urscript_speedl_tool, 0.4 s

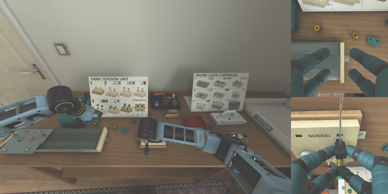R 9 504 280, 1 91 42, -100 0 2, 9, tips 18 -11 129, 19 14 131, -19 4 131, -19 -6 130. L -267 414 309, 0 94 34, 100 1 -1, 27, tips 18 22 131, 19 -22 131, -19 -22 131, -19 22 131. Base. Head 0 40. Camera 598, 0 65 76, 100 0 0

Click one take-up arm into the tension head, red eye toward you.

speedl(in_tool([0.009, 0.003, 0.012, 0.00, 0.00, 0.00]), a=5) # right
rq_move(255) # right
set_thumb([0.000, 0.000, 0.000]) # right
set_index([0.000, 0.000, 0.000]) # right
set_middle([0.000, 0.000, 0.000]) # right
set_ring([0.000, 0.000, 0.000]) # right
speedl(in_tool([0.000, 0.000, 0.000, 0.00, 0.00, 0.00]), a=5) # left
rq_move(193) # left
set_thumb([0.000, 0.000, 0.000]) # left
set_index([0.000, 0.000, 0.000]) # left
set_middle([0.000, 0.000, 0.000]) # left
set_ring([0.000, 0.000, 0.000]) # left
set_base([0.000, 0.000, 0.000])
set_head([0.00, 0.00])
